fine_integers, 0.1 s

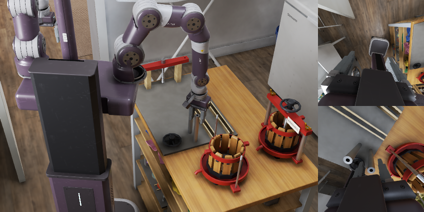R 132 -465 150, 0 -1 -100, -41 -91 1, 41. L 346 225 386, 0 0 -100, 0 -100 0, 94. Base. Camera -1302 -405 1408, 77 6 -64, 8 -100 1
13187,-46539,15021,30634,-6644,68,4054,34599,22478,38587,-31414,1,23,9400,0,0,0

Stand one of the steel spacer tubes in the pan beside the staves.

13180,-46496,14492,30632,-6642,68,3558,34599,22502,38576,-31421,1,16,9400,-2,1,0
